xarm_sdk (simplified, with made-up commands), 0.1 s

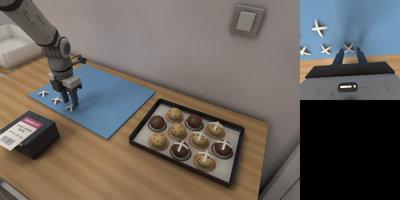R 566 192 44, 0 -1 -100, 0 -100 1, 40. Base. Camera 182 -363 558, 68 37 -63, 50 -86 4
arm.set_servo_cartesian([565.5, 192.5, 43.7, 179.7, 0.2, -0.1])
arm.set_gripper_position(308)
base.move(0.0, 0.0, 0.0)

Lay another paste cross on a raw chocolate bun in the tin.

arm.set_servo_cartesian([564.7, 197.4, 26.4, 179.7, 0.2, -0.1])
arm.set_gripper_position(285)
